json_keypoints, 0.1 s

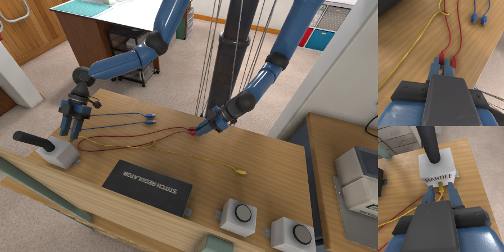R 615 -590 68, 74 -12 -67, -16 -99 -1, 36. L 471 -109 43, 24 -68 -69, -94 -34 0, 13. Base. Camera 940 -109 632, -64 -6 -77, -17 98 6
{"right": {"points": [526.5, -575.3, 147.9, 619.5, -562.1, 68.2, 610.3, -617.0, 67.8]}, "left": {"points": [441.5, -27.4, 125.5, 455.3, -114.5, 42.6, 486.2, -103.5, 42.6]}, "base": [0.0, 0.0, 0.000]}

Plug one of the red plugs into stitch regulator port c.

{"right": {"points": [494.5, -561.1, 179.8, 585.9, -543.0, 99.3, 578.4, -598.2, 97.6]}, "left": {"points": [451.8, -28.7, 142.1, 466.4, -117.2, 61.8, 485.9, -113.4, 63.7]}, "base": [0.0, 0.1, 0.000]}
